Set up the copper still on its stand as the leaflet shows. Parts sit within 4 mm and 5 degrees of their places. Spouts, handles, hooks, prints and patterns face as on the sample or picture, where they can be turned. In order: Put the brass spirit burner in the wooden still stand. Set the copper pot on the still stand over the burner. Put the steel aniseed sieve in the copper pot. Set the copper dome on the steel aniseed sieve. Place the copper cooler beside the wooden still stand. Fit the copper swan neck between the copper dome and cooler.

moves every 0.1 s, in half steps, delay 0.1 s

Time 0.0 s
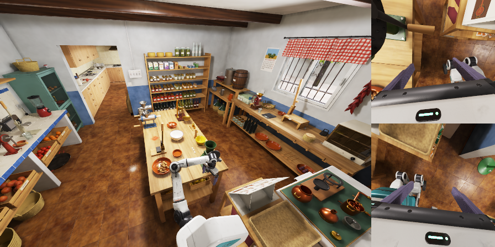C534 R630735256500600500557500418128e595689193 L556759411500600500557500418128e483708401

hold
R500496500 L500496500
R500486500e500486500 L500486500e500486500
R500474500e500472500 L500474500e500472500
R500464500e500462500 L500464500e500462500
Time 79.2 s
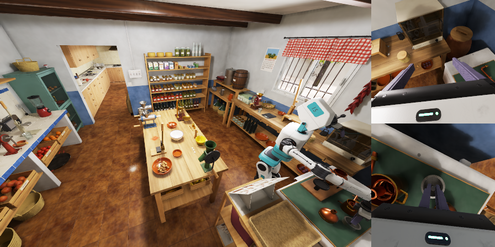C534 R817777337509599487419500441014e750695386 L885690498570571508511500401128e868641561

R500426500
R500406500
R503396507
R509396518
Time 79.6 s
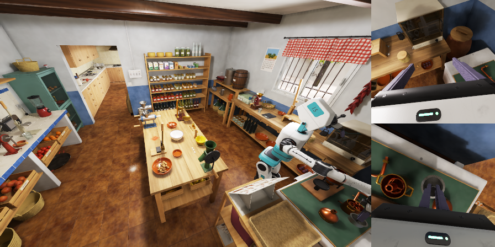C534 R818758337510599487419500441014e749688388 L885690498570571508511500401128e868641561

R522414543
R534434568e504456516
R541456585e507460517
R544468594e510468515
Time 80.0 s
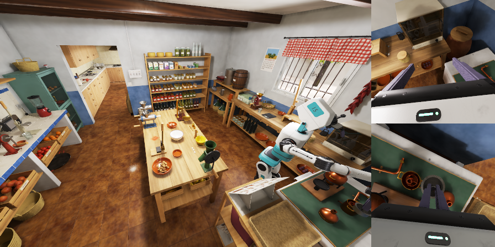C534 R824742351509599486419499441014e750678391 L885690498570571508511500401128e868641561

R547474595e517472515
R547474595e521472515
R547474595e526472517
R547474595e532472520
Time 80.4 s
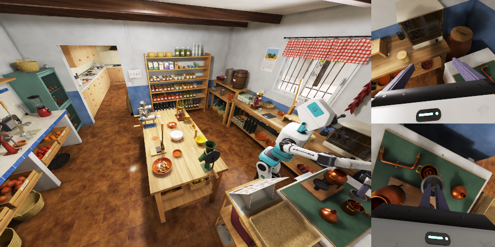C534 R834736372509599486419499441014e754672395 L885689498570571508511500401128e868641561

R546472594e535472523
R546472594e541474527
R547474595e544476530
R547474595e546476533
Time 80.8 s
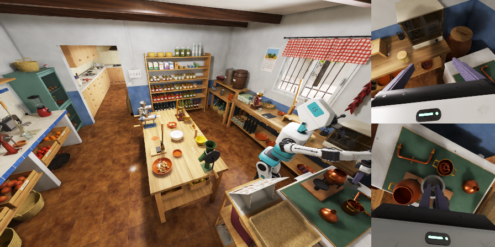C534 R845730394509599487419499441014e763666401 L885690498570571508511500401128e868641561

R547472595e547476537
R545476592e548478539
R539486581e544484534
R533498566e536494526
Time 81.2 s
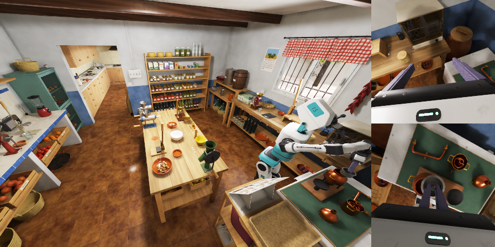C534 R854725414509599487419499441014e774661410 L885689498570571508511500401128e868641561

R520512539e520500513
R506522515e507504501
R501520502e500506496
R500510500e499504496
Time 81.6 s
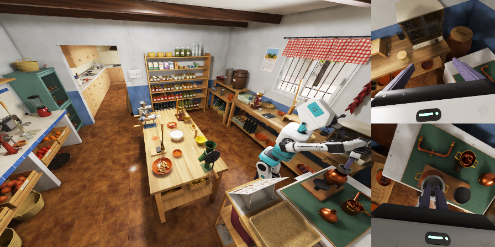C534 R857729419509599487419500441014e777661411 L885690498570571508511500401128e868641561

Re499502498
R500500500
hold
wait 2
R502508499
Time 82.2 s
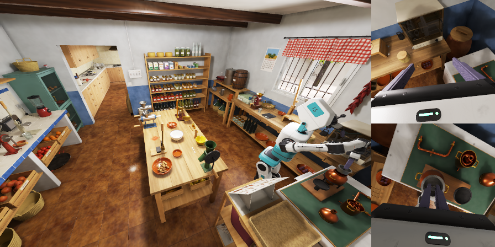C534 R857729419509599487419500441014e777662411 L885690498570571508511500401128e868641561

R502516499
R500520500
R500520500
R500526500
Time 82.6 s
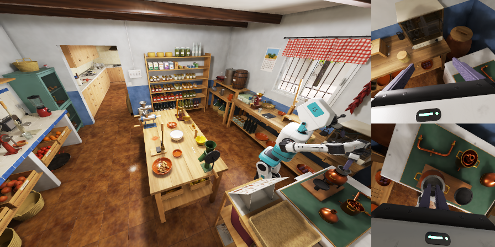C534 R857733419509599487419500441014e778663410 L885690498570571507511500401128e868641561

R500532500
R500532500
R500526500
R500522500502500499500
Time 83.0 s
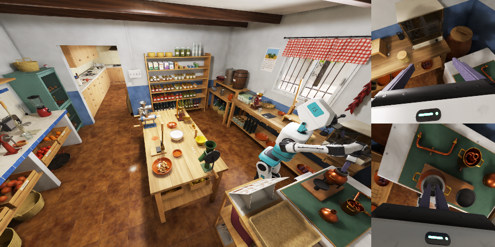C534 R857740419509599487419500441014e778666409 L885690498570571508511500401128e868641561

R500516500e502502499
R500510500
R501504502
hold
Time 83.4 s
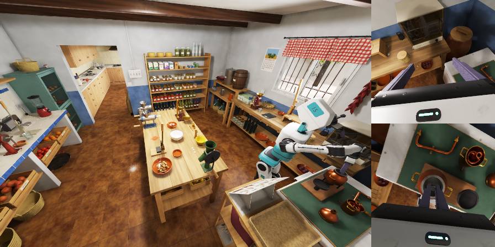C534 R857742419510599487419500441014e779666408 L885689498570571507511500401128e868641561

hold
R500504500500500500520
hold
hold
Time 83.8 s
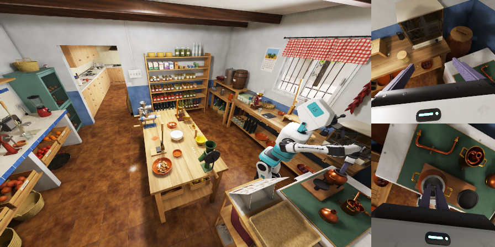C534 R857743419509599487419500441020e779666409 L885690498570571507511500401128e868641561

hold
hold
hold
R500478500
R500454500
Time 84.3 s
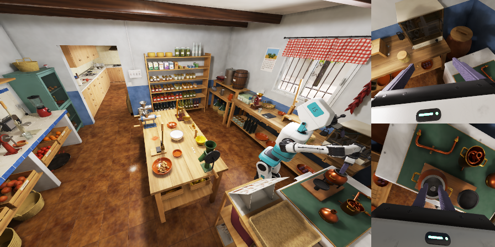C534 R857743419509599487419500441034e778665409 L885690498570571508511500401128e868641561

R500430500
R494418496
R469448471503498501500
R445488443503496503500e445498470
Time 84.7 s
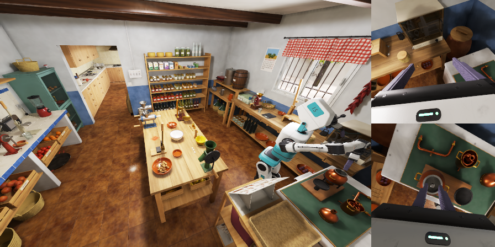C534 R856727418510599487419500441034e774662409 L885690498570571507511500401128e868641561

R430516429504496505500e433508462
R427526430504498505503
R427530430503498503500
R426530428503496503507
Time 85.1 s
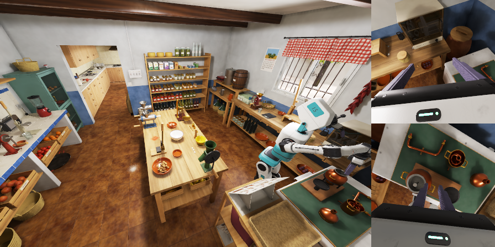C534 R840731403507599491421500439034e759665400 L885690498570571507510500401128e868641561

R426528428504496505500e435524472
R429530430504498505505e438522480
R429528431503498503500
R427528430501496504504
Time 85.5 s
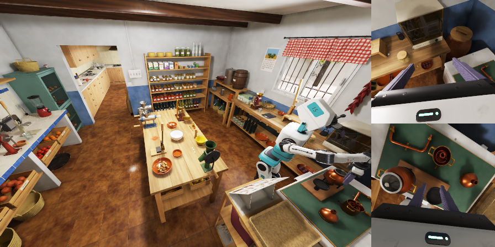C534 R824737387505600494422501437046e744672394 L885690498570571507510500401128e868641561

R426528428502496506500
R426530428504498505504
R429528430503498503500e453524495
R428528428501496504500e458522497
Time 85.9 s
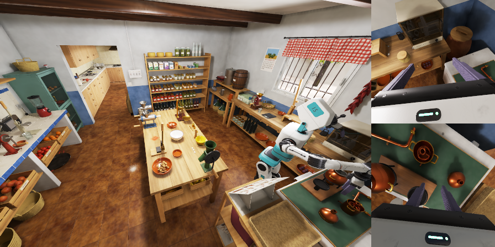C534 R808744371503600497424501435054e732678392 L885690498570571507510500401128e868641561

R429528430501496504500e464524497
R429530431503498503500e471524497
R441534444501498504500
R458538459501498504500
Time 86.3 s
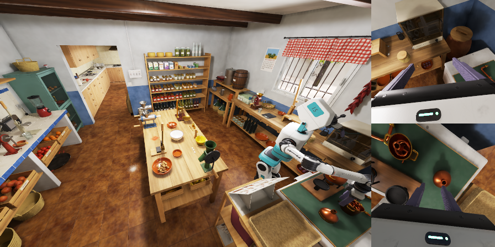C534 R792750355501600500426501433054e725684391 L885689498570571507510500401128e868641561

R478534477
R492528490
R499516498
R500508500
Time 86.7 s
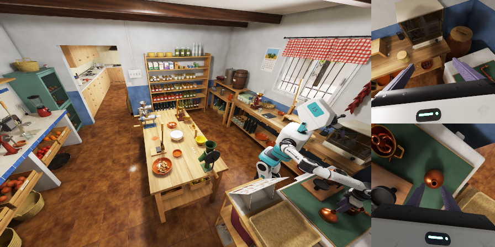C534 R788757351500600501426500433054e724687390 L885690498570571507511500401128e868641561

hold
hold
hold
R500516500
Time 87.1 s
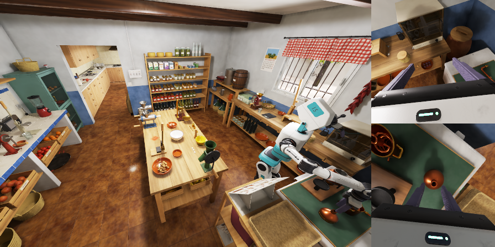C534 R788758351500600500426500433054e724687390 L885690498570571508511500401128e868641561

R497536499
R495550498
R497552497499500498500
R499540498
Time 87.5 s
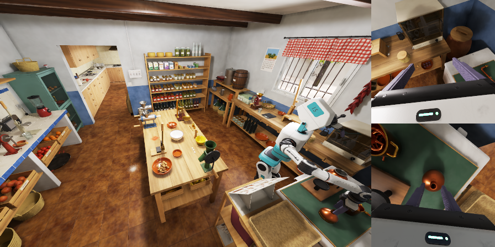C534 R787768350500600500426500433054e723691389 L885690498570571508511500401128e868641561

R500528500
R501514502
R500504500
hold
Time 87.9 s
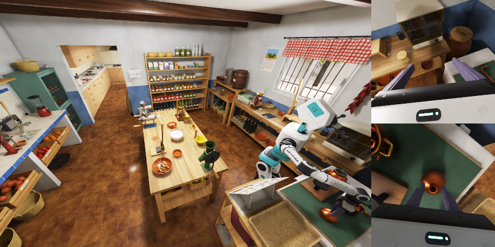C534 R787772350500600500426500433054e723692389 L885690498570571507511500401128e868641561

R500500500500500500460
R500500500500500500460
R500500500500500500460
R500500500500500500460
R500500500500500500475
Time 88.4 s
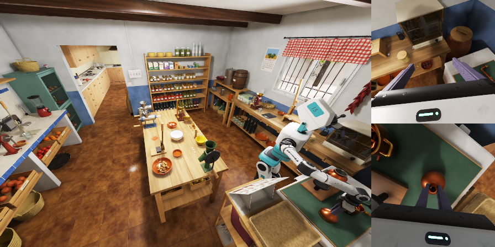C534 R787772350500600500426500433023e723692389 L885690498570571507511500401128e868641561

R500500500
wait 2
R500480500e501484504
R503458501e500476506
R513434512
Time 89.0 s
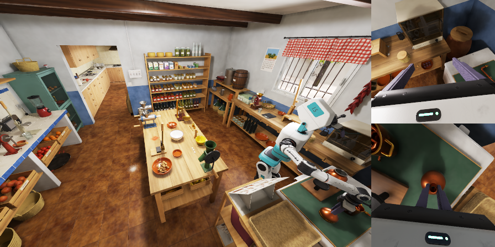C534 R787767350501600500426500433023e723690390 L885690498570571508511500401128e868641561

R525422524
R542428541
R557440555
R563446561
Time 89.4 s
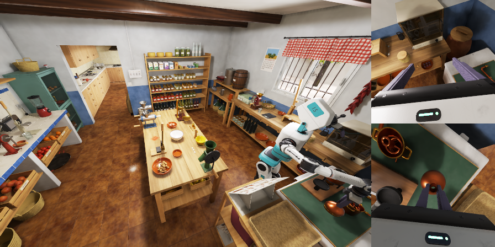C534 R796752359500600500426500433023e728683391 L885689498570571508511500401128e868641561

R564450563
R564450563e544464508
R564450563e549462510
R564450563e552466511
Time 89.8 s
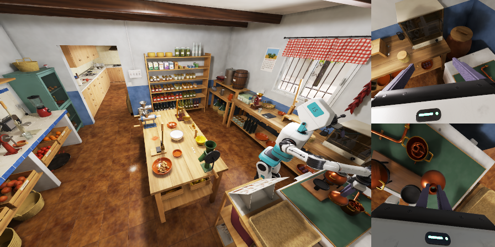C534 R810741373500600500426500433023e737676392 L885689498570571508511500401128e868641561

R564450563e555466514
R566450562
R564450563
R564450563
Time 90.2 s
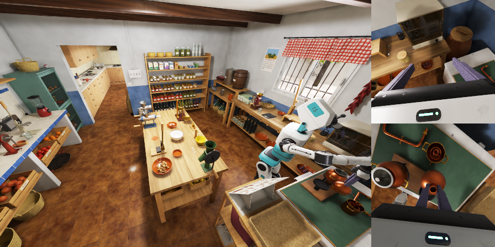C534 R825730387500600500426500433023e750669396 L885690498570571508511500401128e868641561

R563450561
R563450561e564470535
R564450563e566470540
R564450563e567476542
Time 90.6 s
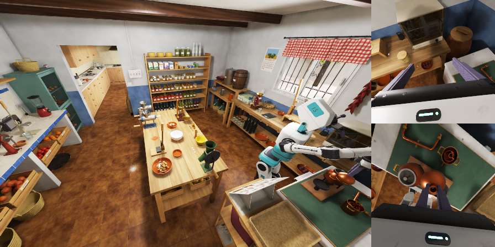C534 R839719401500600500426500433023e765663404 L885690498570571508511500401128e868641561

R564450563e568482546
R566454562e570486552
R563466561e566492551
R548500545e546502533
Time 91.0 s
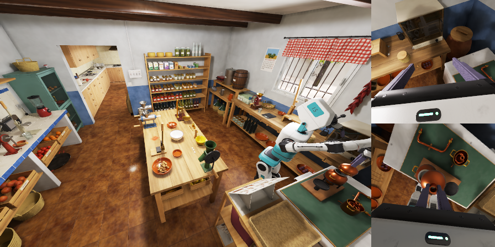C534 R853709415500600500426500433023e780660415 L885689498570571508511500401128e868641561

R531532529e523510508
R513538512e507510495
R503528503
R498516501
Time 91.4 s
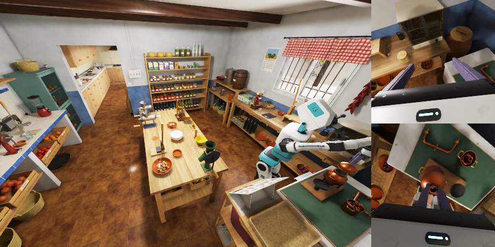C534 R857716419500600500426500433023e783662415 L885690498570571508511500401128e868641561

R498506501
hold
hold
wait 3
R500508500
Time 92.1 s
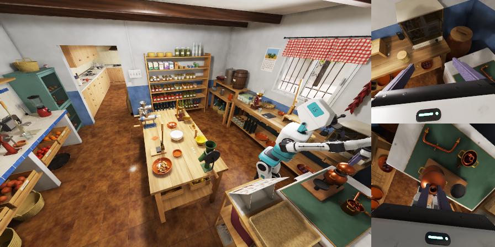C534 R857717419500600500426500433023e783662415 L885690498570571507511500401128e868641561

R498518501
R498526501
R500528500
R500524500
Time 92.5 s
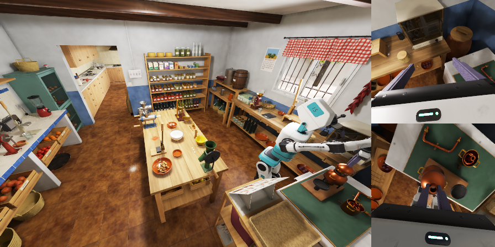C534 R857722419500600500426500433023e782664413 L885690498570571508511500401128e868641561

R500518500
R498516501
R500516500
R500516500
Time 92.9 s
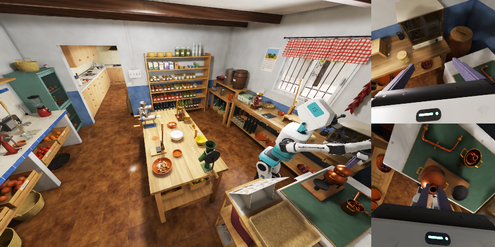C534 R857726419500600500426500433023e782665412 L885690498570571507511500401128e868641561

R500518500
R502518499
R502518499
R502518499
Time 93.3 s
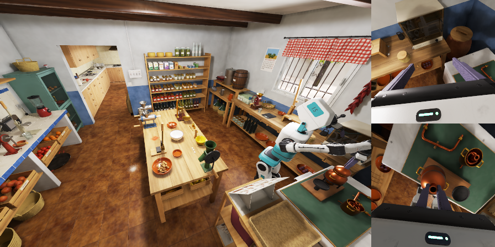C534 R857728420500600500426500433023e782665411 L884689498570571507511500401128e868641561

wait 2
R500508500
R500502500500500500522
R500500500
hold
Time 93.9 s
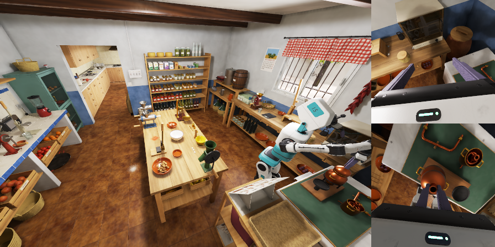C534 R857728420500600500426500433023e782665411 L885690498570571508511500401128e868642561

hold
hold
hold
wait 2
R500480500
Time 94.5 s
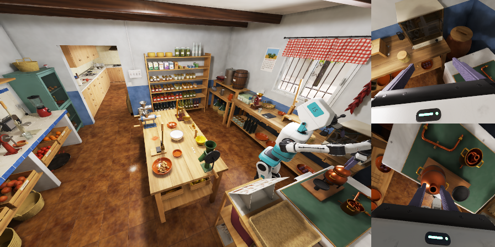C534 R857728420500600500426500433045e782665411 L885689498570571507511500401128e868641561

R500458500
R500434500e505476524
R498424494e505474528
R491454467
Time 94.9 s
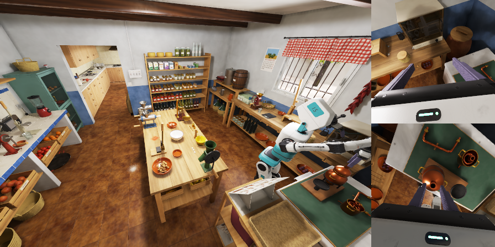C534 R857715419500600500426500433045e782661416 L885690498570571508511500401128e868641561

R485496435497500499500
R479528416
R478544412497500499503
R478550412497500497500
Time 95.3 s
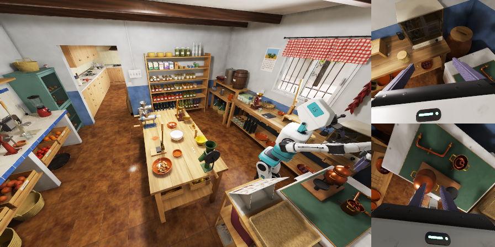C534 R852718402501600499426500433045e778665409 L885690498570571507510500401128e868642561

R479550411497500497505
R478548412497500497500
R478548414e479524474
R478548414497500497500
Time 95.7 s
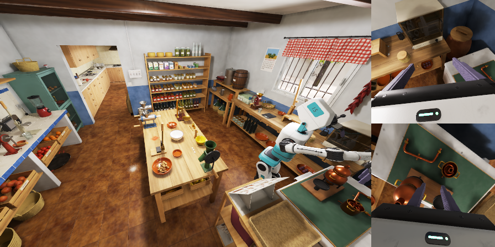C534 R848730383503600497426500433050e773671401 L885689498570571507510500401128e868641561

R478550414495500498500
R481556419
R483564431497500497500
R488566453
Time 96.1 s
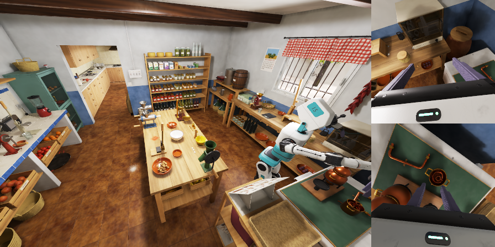C534 R843742365505600495426500432050e770679396 L885690498570571507510500401128e868641561

R494560474
R498544490
R499528498
R500514500
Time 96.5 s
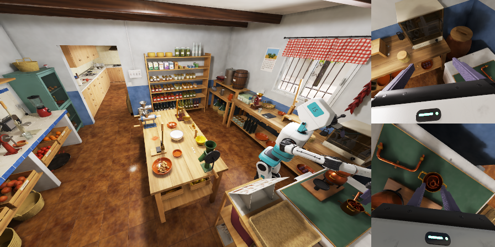C534 R843753362505600494426500433050e769684394 L885690498570571507511500401128e868641561

R500506500
hold
hold
hold
R503522501
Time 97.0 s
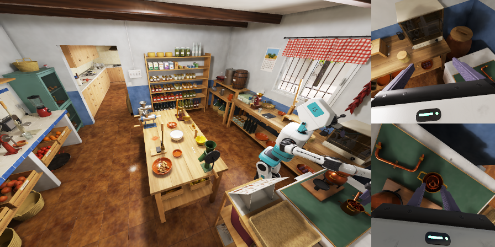C534 R842753362506600494426500433050e769684393 L885690498570571508511500401128e868641561

R503544501497500499500
R502554499
R499550498e502516495
R499540498e506510498
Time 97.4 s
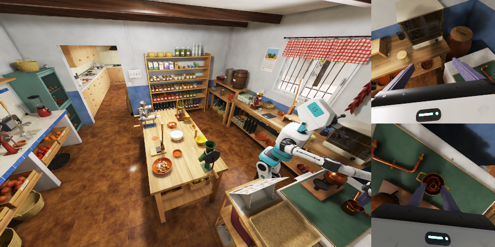C534 R843763362506600493426500432050e769688392 L885690498570571508511500401128e868641561

R502524499e502506499
R501512502e499506498
hold
hold
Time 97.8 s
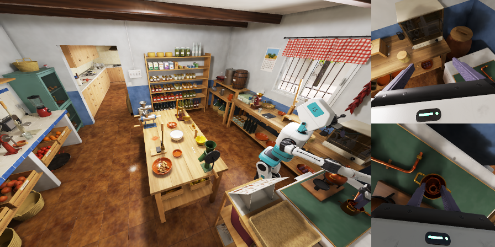C534 R843768362506600493426500432050e769689392 L885690498570571508511500401128e868642561

R500500500500500500460
R500500500500500500460
R500500500500500500460
hold
R500500500500500500460
R500500500
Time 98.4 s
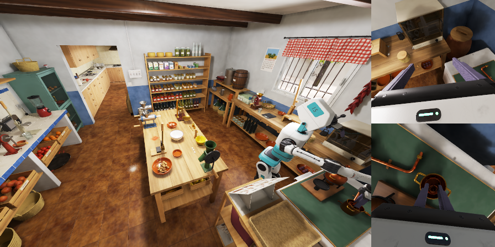C534 R843768362506600493426500433023e769689392 L885690498570571507511500401128e868641561

hold
hold
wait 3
R500480500
R500456500
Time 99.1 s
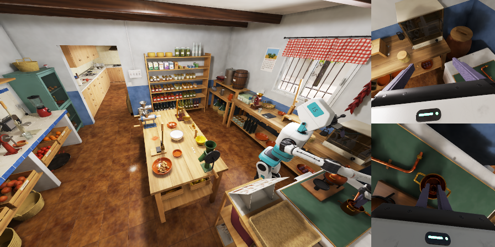C534 R843767362506600493426500432024e769689392 L885690498570571508511500401128e868642561

R502426499
R501406502
R498396505
R492398512
